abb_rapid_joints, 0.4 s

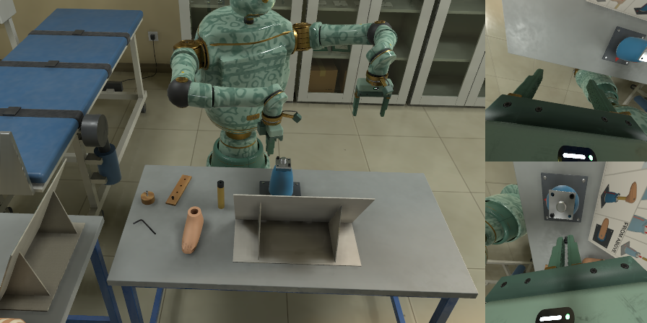R joints 105 26 -96 101 126 -103 -155, 478 -86 955, 0 0 -100, 99 -15 0, 8. L joints 118 44 -97 88 142 -118 58, 541 261 1063, 1 0 -100, -43 -90 0, 85. Torso joints 283. Base. Camera 1544 -666 1868, -71 32 -62, 40 92 1
T_ROB_R: MoveAbsJ [104.8,26.5,-96.0,101.1,126.3,-103.4,-154.8], vmax, fine, tool0;
T_ROB_R: g_MoveTo 7.6;
T_ROB_L: MoveAbsJ [117.8,44.1,-97.0,88.2,142.2,-118.0,58.4], vmax, fine, tool0;
T_ROB_L: g_MoveTo 84.9;
Set_torso [282.8];
Set_base [0.0,0.0,0.0];

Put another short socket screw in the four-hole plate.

T_ROB_R: MoveAbsJ [100.7,21.1,-95.7,93.7,121.6,-101.3,-163.2], vmax, fine, tool0;
T_ROB_R: g_MoveTo 0.0;
T_ROB_L: MoveAbsJ [117.5,44.2,-96.9,88.2,142.0,-117.8,58.2], vmax, fine, tool0;
Set_torso [284.2];
Set_base [0.0,-0.2,0.0];
